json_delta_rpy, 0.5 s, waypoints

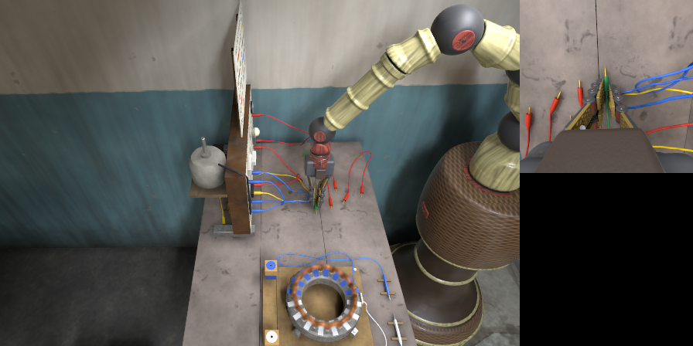R 610 18 29, 1 19 -98, 100 2 1, 9. Base. Camera 764 782 984, 3 -68 -73, -100 -1 -3

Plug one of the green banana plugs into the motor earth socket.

{"arm": {"position": {"x": -26.7, "y": 88.8, "z": 65.5}, "rotation": {"roll": 0.0, "pitch": -3.8, "yaw": -19.0}, "grip": 0.00}, "base": {"forward": -0.1, "left": 0.1, "turn_left": 0.0}}
